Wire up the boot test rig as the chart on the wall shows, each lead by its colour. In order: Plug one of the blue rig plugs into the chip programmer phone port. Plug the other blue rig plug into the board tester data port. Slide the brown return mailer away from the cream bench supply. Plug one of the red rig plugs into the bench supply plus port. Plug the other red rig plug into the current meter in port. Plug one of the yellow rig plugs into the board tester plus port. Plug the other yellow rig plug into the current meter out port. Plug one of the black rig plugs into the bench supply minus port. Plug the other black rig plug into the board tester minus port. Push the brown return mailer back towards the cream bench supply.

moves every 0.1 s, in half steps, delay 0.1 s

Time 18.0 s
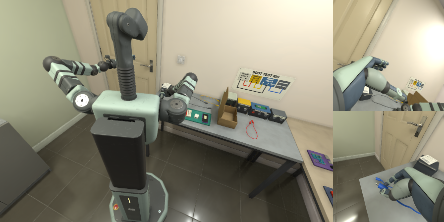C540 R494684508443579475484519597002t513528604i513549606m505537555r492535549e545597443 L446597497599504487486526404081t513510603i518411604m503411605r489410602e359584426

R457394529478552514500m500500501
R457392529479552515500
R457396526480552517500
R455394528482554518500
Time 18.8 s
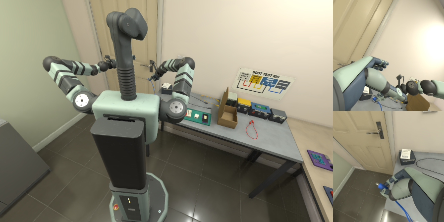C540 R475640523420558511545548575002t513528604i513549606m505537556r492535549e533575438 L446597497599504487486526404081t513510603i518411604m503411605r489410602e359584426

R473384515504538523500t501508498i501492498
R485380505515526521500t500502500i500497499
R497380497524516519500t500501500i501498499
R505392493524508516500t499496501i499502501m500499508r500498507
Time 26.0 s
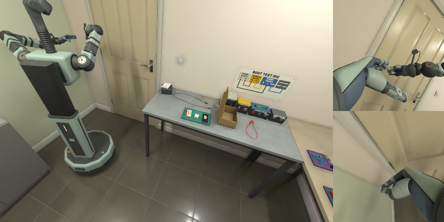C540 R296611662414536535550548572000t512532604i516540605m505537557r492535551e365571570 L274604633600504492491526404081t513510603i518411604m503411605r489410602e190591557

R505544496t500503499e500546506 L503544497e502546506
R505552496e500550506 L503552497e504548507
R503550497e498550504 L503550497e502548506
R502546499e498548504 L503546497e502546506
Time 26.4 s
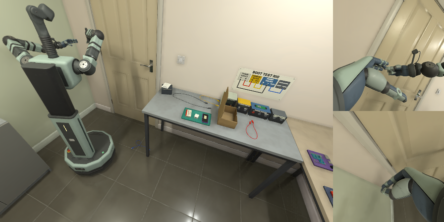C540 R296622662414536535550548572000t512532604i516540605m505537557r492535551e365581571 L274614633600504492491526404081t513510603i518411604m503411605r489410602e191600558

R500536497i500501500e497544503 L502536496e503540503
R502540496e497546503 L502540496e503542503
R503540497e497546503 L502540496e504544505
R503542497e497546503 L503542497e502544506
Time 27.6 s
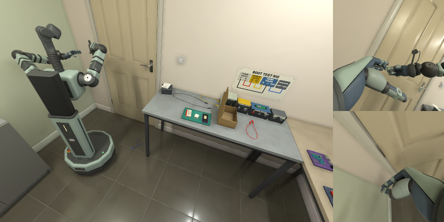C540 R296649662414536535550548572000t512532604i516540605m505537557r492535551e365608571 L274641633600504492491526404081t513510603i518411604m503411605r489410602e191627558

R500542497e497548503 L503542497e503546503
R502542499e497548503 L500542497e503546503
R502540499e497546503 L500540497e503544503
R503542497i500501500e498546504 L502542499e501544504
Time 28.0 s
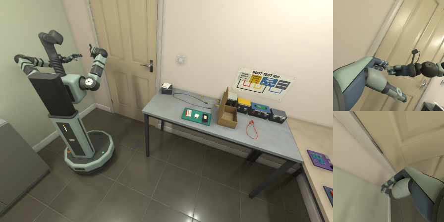C540 R296658662414536535550548572000t512532604i516540605m505537557r492535551e365617571 L274650633600504492491526404081t513510603i518411604m503411605r489410602e191636557

R502538496e500544503 L503538497e503542503
R503542497e498546504 L503542497e503544503
R503540497e497544503 L502540496e503542503
R503542497e497544503 L502540496e503544503
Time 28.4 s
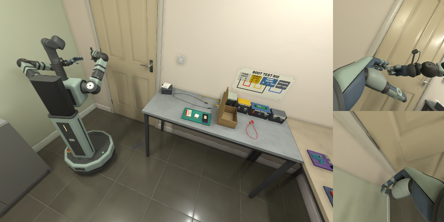C540 R296667662414536535550548572000t512532604i516540605m505537557r492535551e365626571 L274659632600504492491526404081t513510603i518411604m503411605r489410602e191645557

R500540497i500501500e497544503 L502540499e503544503
R500540497e497546503 L502540499e504544505
R502540499e497546503 L502540499e503544503
R503542497e500546503 L503540497e503544503
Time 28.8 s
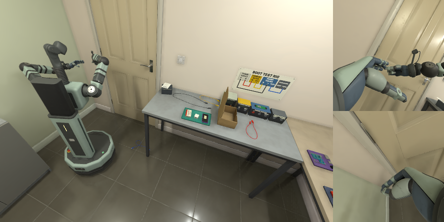C540 R296676662414536535550548572000t512532604i516540605m505537557r492535551e365635571 L274668633600504492491526404081t513510603i518411604m503411605r489410602e191654557

R503542497e500546503 L502542496e503544503
R503544497i500501500e498546504 L502544496e504544505
R502542499e497546503 L502542499e503544503
R500542497e497546503 L502542499e503544503
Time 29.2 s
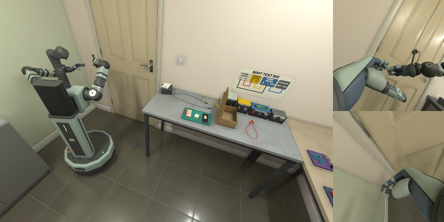C540 R296685662414536535550548572000t512532604i516540605m505537557r492535551e365644571 L274677632600504492491526404081t513510603i518411604m503411605r489410602e191663558

R503540497e498546501 L502540499e503544503
R503540497e498546501 L503540497e503544503
R503540497i500501500e500546503 L503540497e503546503
R502544499e498548504 L503544497e501546504
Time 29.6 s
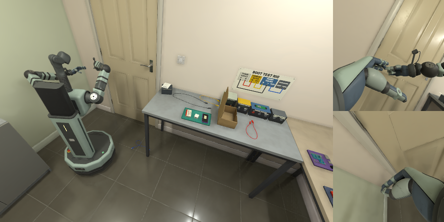C540 R296694662414536535550548572000t512532604i516540605m505537557r492535551e365653571 L274686632600504492491526404081t513510603i518411604m503411605r489410602e191672558

R502542499e498546504 L500542497e501544504
R502536499e497542503 L500536497e501540502
R502528496e497538500 L500528497e503538500
R502522496i500501500e496534498 L503522497e503532500
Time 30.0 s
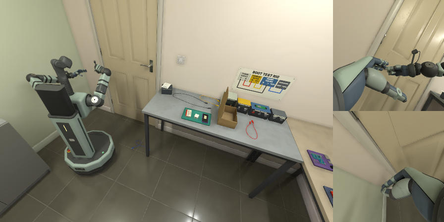C540 R296702662414536535550548572000t512532604i516540605m505537557r492535551e365661571 L274694632600504492491526404081t513510603i518411604m503411605r489410602e191681557

R500516497e496524501 L503514497e501522502
R502508499e497514503 L502508499
hold
hold
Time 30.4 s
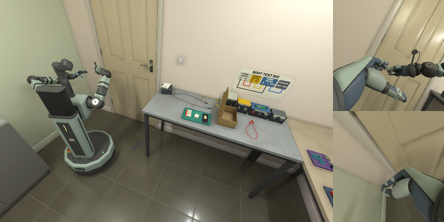C540 R296704662414536535550548572000t512532604i516540605m505537557r492535551e365664570 L274696633600504492491526404081t513510603i518411604m503411605r489410602e190684557

Ri500501500
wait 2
L503500497
R502504499 L503504497
R502512499i500501500e500514503 L503510497e503512503
R503520497e498524501 L500518497e503520503
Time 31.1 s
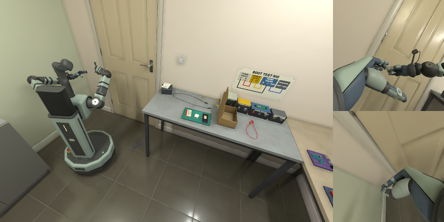C540 R296704662414536535550548572000t512532604i516540605m505537557r492535551e365665571 L274697632600504492491526404081t513510603i518411604m503411605r489410602e191685557

R502526496e498530501 L500524497e503528503
R500528497e498534501 L502530499e503534503
R502536499e497540503 L502536499e501540504
R502544499i500501500e498546504 L502544499e501544504
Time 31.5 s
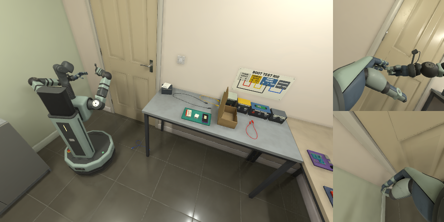C540 R296711662414536535550548572000t512532604i516540605m505537557r492535551e365672570 L274703632600504492491526404081t513510603i518411604m503411605r489410602e191691557

R502548499e501548504 L502548499e502546506
R502550499e501548504 L503550497e502548506
R502546499e500546503 L502546499e501546504
R502542496e500544503 L500542497e503544503
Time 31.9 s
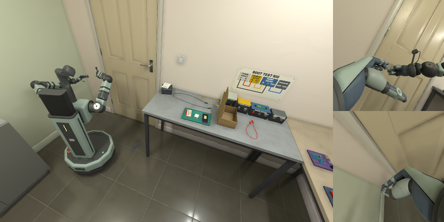C540 R296721662414536535550548572000t512532604i516540605m505537557r492535551e365681571 L274713632600504492491526404081t513510603i518411604m503411605r489410602e191701558

R502540496i500501500e498544501 L500540497e503542503
R502540499e498546501 L503540497e503544503
R502540499e497546503 L503540497e503544503
R502544499e498548501 L502542499e503546503
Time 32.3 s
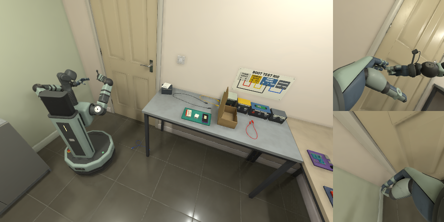C540 R296730662414536535550548572000t512532604i516540605m505537557r492535551e365690571 L274722632600504492491526404081t513510603i518411604m503411605r489410602e191710558

R502544499e498548501 L502542499e501546502
R502544499i500501500e500548503 L502544499e500548503
R502540499e500544503 L500542497e500544503
R502540499e498544501 L500540497e503542503
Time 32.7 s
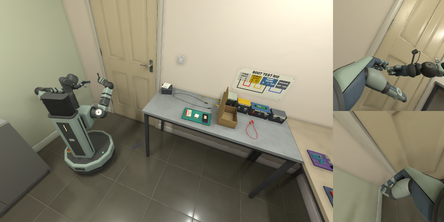C540 R296739662414536535550548572000t512532604i516540605m505537557r492535551e365700571 L274732632600504492491526404081t513510603i518411604m503411605r489410602e191719558

R502542499e498546501 L502542499e503544503
R500542497e498546501 L502542499e503544503
R502540499i500501500e498544501 L502540499e501544502
R502542499e500544503 L502542499e503544503
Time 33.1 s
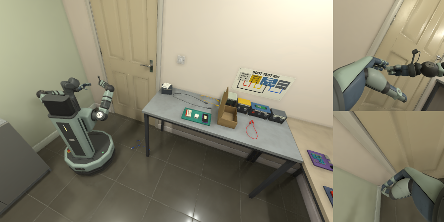C540 R296748662414536535550548572000t512532604i516540605m505537557r492535551e365708571 L274741632600504492491526404081t513510603i518411604m503411605r489410602e191728558

R503540497e500544503 L502540499e503542503
R502542499e500546503 L502542499e503542503
R500540497e498544501 L502540496e501544502
R500542497i500501500e498546501 L500542497e501544502
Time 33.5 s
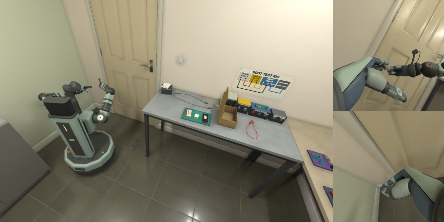C540 R296757662414536535550548572000t512532604i516540605m505537557r492535551e365718571 L274750632600504492491526404081t513510603i518411604m503411605r489410602e191737558

R502542499e498546501 L502542499e501546502
R502542499e498548501 L502542499e501546502
R502544499e498548501 L502542499e501546502
R502542499e498548501 L502542499e501546502
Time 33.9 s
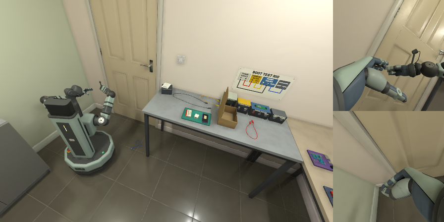C540 R296767662414536535550548572000t512532604i516540605m505537557r492535551e365727571 L274759632600504492491526404081t513510603i518411604m503411605r489410602e191746558

R502544499i500501500e500548503 L502544499e501548504
R502544499e500546503 L502544499e501546504
R502544499e500544503 L502542499e501544504
R502540499e498544501 L502540499e501542502
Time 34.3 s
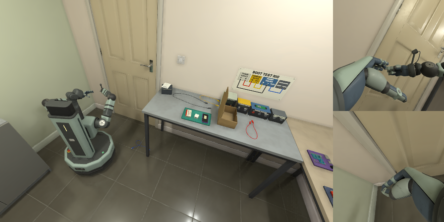C540 R296776662414536535550548572000t512532604i516540605m505537557r492535551e365736571 L274768632600504492491526404081t513510603i518411604m503411605r489410602e191756558

R502540499e498544501 L500540497e501542502
R500540497i500501500e498546501 L500540497e501544502
R502540499e498546501 L500540500e501544502
R502542499e498546501 L500542500e503546503
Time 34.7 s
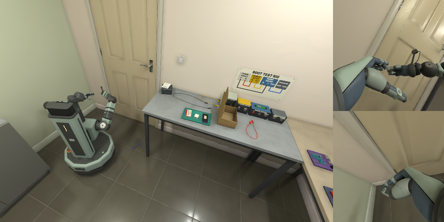C540 R296785662414536535550548572000t512532604i516540605m505537557r492535551e365745571 L274777632600504492491526404081t513510603i518411604m503411605r489410602e191765558

R502546499e500548503 L502546499e501548504
R499542498e500546503 L502542499e500544503
R502540499i500501500e498544501 L502540499e501542502
R502538499e497544500 L502540499e501544502
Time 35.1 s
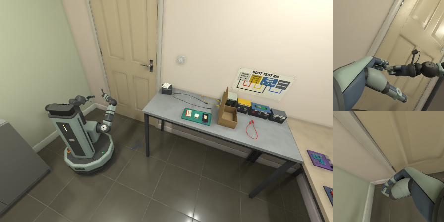C540 R296794662414536535550548572000t512532604i516540605m505537557r492535551e365754571 L274786632600504492491526404081t513510603i518411604m503411605r489410602e191774558

R502534499e497542500 L502534499e500542500
R502528499e497538500 L500526497e502536499
R502522499e497530500 L500520497e502528499
R502516499i500501500e498520501 L502516499e501520502
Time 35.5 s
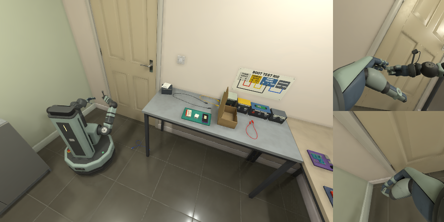C540 R296801662414536535550548572000t512532604i516540605m505537557r492535551e365762570 L274793632600504492491526404081t513510603i518411604m503411605r489410602e191781557

R500506500e500510503 L502508499
hold
hold
hold
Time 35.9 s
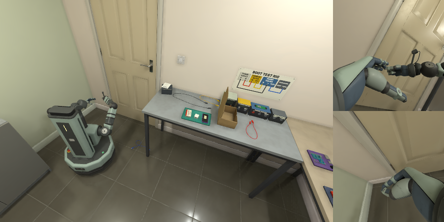C540 R296803662414536535550548572000t512532604i516540605m505537557r492535551e365763571 L274795632600504492491526404081t513510603i518411604m503411605r489410602e191782557

R508506491502498499500 L496502498498502504500
R517512483500494497500t500500499i500504501m500500501r500500501 L492506497497502508500
R533522471502490496500t500492500i499513502m500500503r500499503 L485512492492504515500
R547532460502484493500t500487500i499521502m500500505r500499504 L478516487487508522500
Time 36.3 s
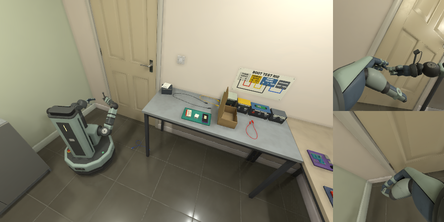C540 R299805659413537532548547575000t512530603i516542605m505537558r492535552e370763569 L272797632599509490488523403081t513510603i518411604m503411605r489410602e190781555

R559542449503480492500i497521501r500499504 L471520485484510527500
R568548441504478489500i498511499 L467524486483510533500
R573552438505476488500t500498500i498503498 L466528485482510534500
R572552436505474488500i499499499 L466526485482510534500
